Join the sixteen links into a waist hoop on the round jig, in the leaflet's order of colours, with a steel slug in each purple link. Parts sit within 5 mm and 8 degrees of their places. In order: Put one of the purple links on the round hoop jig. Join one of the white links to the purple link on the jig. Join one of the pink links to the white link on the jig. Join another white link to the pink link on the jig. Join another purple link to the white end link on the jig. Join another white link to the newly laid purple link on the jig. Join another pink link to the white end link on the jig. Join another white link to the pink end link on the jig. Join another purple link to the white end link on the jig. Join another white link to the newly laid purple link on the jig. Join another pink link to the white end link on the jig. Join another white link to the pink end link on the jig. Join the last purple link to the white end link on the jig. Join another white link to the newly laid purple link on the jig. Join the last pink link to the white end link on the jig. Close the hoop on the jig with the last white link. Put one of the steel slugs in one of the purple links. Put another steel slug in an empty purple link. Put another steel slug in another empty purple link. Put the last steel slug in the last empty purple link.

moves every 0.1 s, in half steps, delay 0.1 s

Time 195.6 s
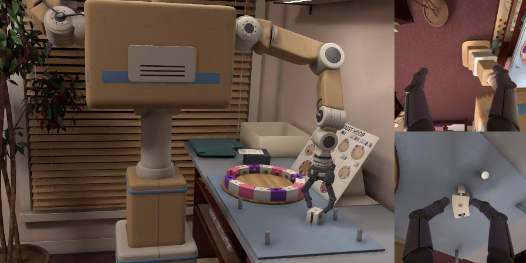C513 R609643583501600500569499428042t500471645i500529646e610521605 L388525637500600500598500521126t500575646i500426647e354454595

R498504498t500513497i500480494
Rt500504500i500496500
Rt500502500i500497500
Rt500515495i500478492
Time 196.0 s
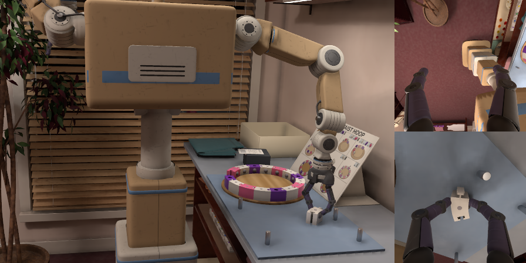C513 R609644583501600500569499428032t500475645i500524646e609523605 L388525637500600500598500521126t500575646i500426647e354454595

Rt500527488i500460479
Rt500532484i500455473
hold
R499490496t500533484i500455473
R499474496t500532484
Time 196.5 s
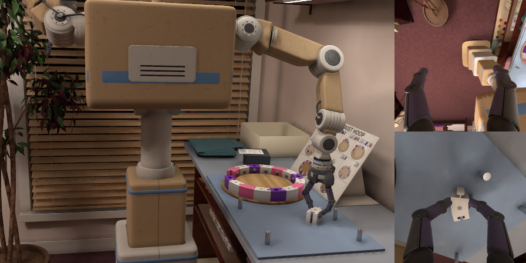C513 R610645583501600500569499428028t500477645i500522645e609523605 L388525637500600500598500521126t500575646i500426647e354454595

R498452498
R496430499
R489430510500498502500
R472448531502494502500
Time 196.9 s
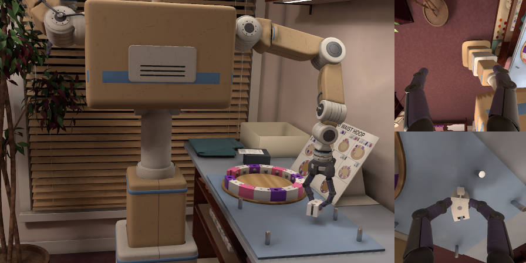C513 R609635583501600499569499428028t500477645i500522645e611515608 L388525637500600500598500521126t500575646i500426647e354454595

R452470554500490500500
R435488577500488500500
R425496588500484502500
R419496593500484502500
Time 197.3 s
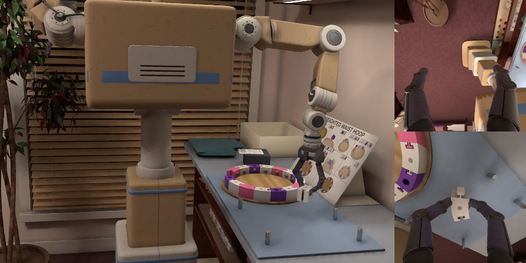C513 R602628592501600500573499432028t500477645i500522645e611506613 L388525637500600500598500521126t500575646i500426647e354454595

R418496596500484500500
R421496591500484500500
R421498593500484500500
R423498591500484500500
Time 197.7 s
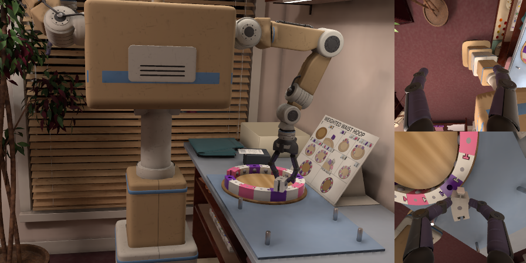C513 R582628616501600500582500442028t500477645i500522645e610508615 L388525637500600500598500521126t500575646i500426647e354454595

R421496593498484500500
R421496593498484500500e466582544
R421496591500484498500
R419498593500484498500
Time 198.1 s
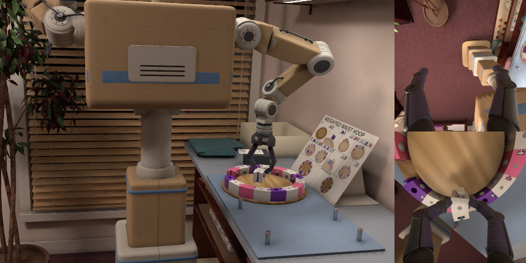C513 R566628636500600500588500453028t500477645i500522645e606523621 L388525637500600500598500521126t500575646i500426647e354454595

R423498591500484498500
R423498589500484500500
R434504573500486500500e432528569
R448512557500490498500
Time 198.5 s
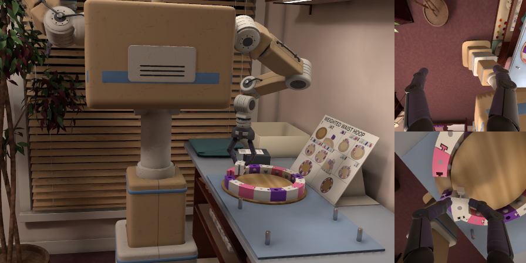C513 R549628657500600501593500463028t500477645i500522645e593538634 L388525637500600500598500521126t500575646i500426647e354454594

R469512535500494498500
R487508510
hold
hold
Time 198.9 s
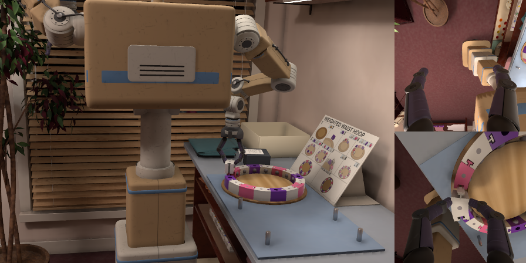C513 R541631666501600500595499468028t500477645i500522645e584541642 L388525637500600500598500521126t500575646i500426647e354454594

hold
hold
hold
R500498498
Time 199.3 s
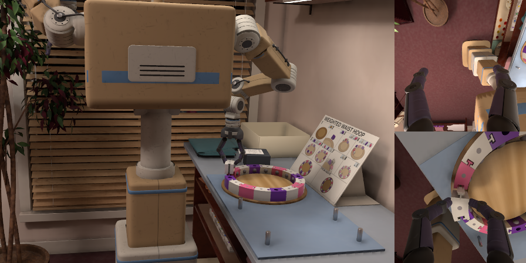C513 R541631666501600500595499468028t500477645i500522645e584541642 L388525637500600500598500521126t500575646i500426647e354454594

hold
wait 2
R500498500498500500500
R502498502494498503500
R502498502491498505500
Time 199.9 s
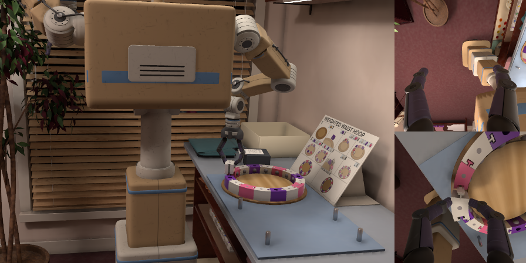C513 R541631666500600499595499469028t500477645i500522645e584541642 L388525637500600500598500521126t500575646i500426647e354454594

R503498504491500505500
R503498504490500503500e490492516
R503498504488500504500
R500500502492500503500
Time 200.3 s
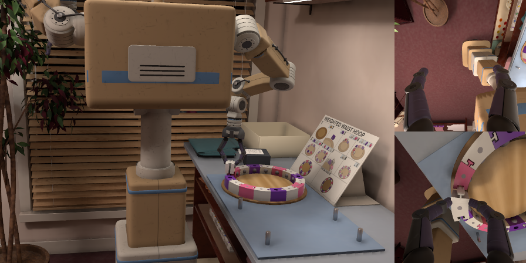C513 R542632667497600491595500469028t500477645i500522645e583540644 L388525637500600500598500521126t500575646i500426647e354454594

R500502500
R500504498
R500506498500500500500
R500504498
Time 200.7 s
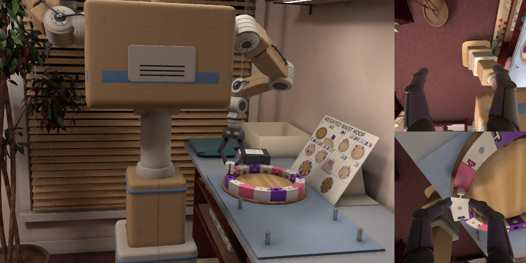C513 R542633667496599489595500469028t500477645i500522645e582540645 L388525637500600500598500521126t500575646i500426647e354454594

hold
R500498498500498500500
hold
R500498498500500500500
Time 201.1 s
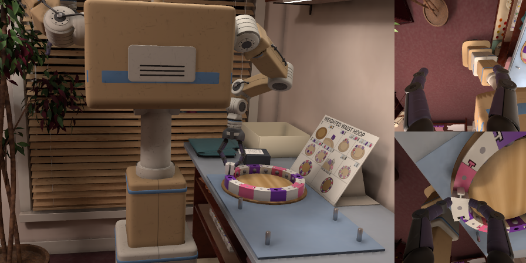C513 R542634667496599488595500470028t500477645i500522645e581540645 L388525637500600500598500521126t500575646i500426647e354454594

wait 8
R499496496502500500500
R499496496504500499500
R501498496504500497500
R499500496504502497500
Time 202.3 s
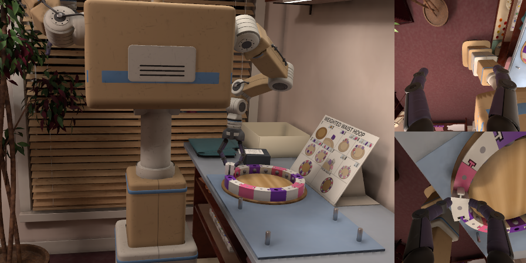C513 R542634667496599490595501470028t500477645i500522645e582540645 L388525637500600500598500521126t500575646i500426647e354454594

R499502496504502497500
R499506496506500497500
R499508496506500499500
R499506496506500499500
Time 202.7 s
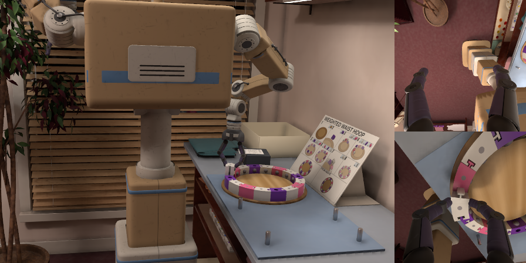C513 R542635667498600493595499469028t500477645i500522645e582541644 L388525637500600500598500521126t500575646i500426647e354454594

R499506496506500497500
R499508494506500497500
R499508496506500499500
R499508496504500499500
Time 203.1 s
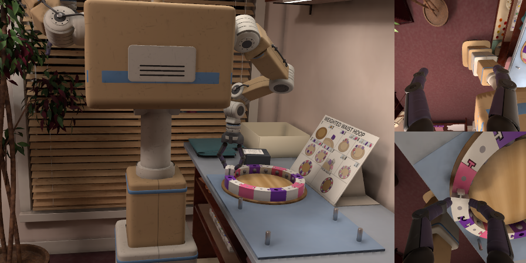C513 R542637666500600496595499469028t500477645i500522645e582542643 L388525637500600500598500521126t500575646i500426647e354454594

R499508496504500499500
R499508496
R500506498
R500506498
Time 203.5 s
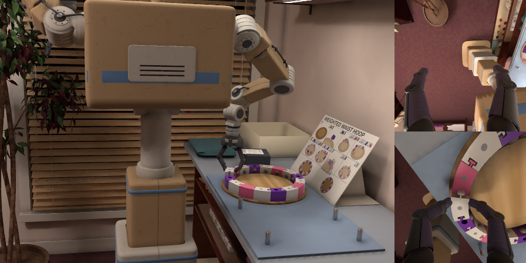C513 R542639666500600499595500469028t500477645i500522645e582543642 L388525637500600500598500521126t500575646i500426647e354454594

R500508498
R500508498
R500508498
R500506498
